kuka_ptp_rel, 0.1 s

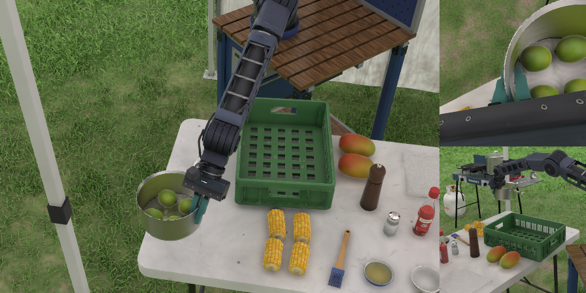R joints -50 66 -24 44 14 37 8, 1001 637 202, 54 24 -81, 49 -87 7, 9. Camera 1532 1478 1408, -42 -59 -69, -82 58 1

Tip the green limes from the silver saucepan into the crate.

PTP_REL {A1 -2.67, A2 -0.81, A3 -2.36, A4 2.86, A5 -0.22, A6 -0.60, A7 4.79}
GRIP(0.2)
